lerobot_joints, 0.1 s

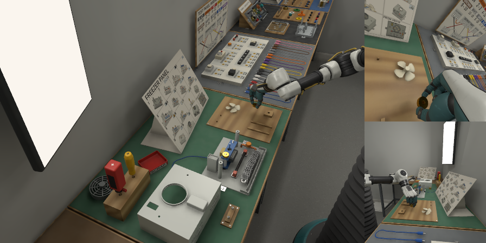R joints -13 51 100 12 -85 95, 326 -575 57, 0 0 -100, 11 -99 0, 11, tips 15 28 125, 16 63 126, 7 44 66, -10 41 59, -22 41 54. Torso joints 448. Base. Camera 994 415 927, -22 -73 -64, -95 32 -3
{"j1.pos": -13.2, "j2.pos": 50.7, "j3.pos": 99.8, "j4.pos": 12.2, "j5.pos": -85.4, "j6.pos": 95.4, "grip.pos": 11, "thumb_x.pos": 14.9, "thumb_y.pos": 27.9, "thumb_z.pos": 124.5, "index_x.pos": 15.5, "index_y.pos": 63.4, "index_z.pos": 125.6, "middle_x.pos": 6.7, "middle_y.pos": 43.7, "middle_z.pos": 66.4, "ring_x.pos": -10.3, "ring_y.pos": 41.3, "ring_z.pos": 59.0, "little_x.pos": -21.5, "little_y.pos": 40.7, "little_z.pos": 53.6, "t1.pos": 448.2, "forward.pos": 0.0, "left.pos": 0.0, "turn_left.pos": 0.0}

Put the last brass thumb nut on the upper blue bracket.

{"j1.pos": -7.3, "j2.pos": 44.4, "j3.pos": 104.4, "j4.pos": 7.7, "j5.pos": -86.2, "j6.pos": 79.7, "grip.pos": 0, "thumb_x.pos": 16.0, "thumb_y.pos": 33.3, "thumb_z.pos": 123.4, "index_x.pos": 16.2, "index_y.pos": 57.6, "index_z.pos": 124.3, "middle_x.pos": 6.6, "middle_y.pos": 43.7, "middle_z.pos": 66.3, "ring_x.pos": -9.7, "ring_y.pos": 41.0, "ring_z.pos": 59.5, "little_x.pos": -20.9, "little_y.pos": 40.9, "little_z.pos": 53.1, "t1.pos": 448.1, "forward.pos": 0.0, "left.pos": -0.1, "turn_left.pos": 0.0}
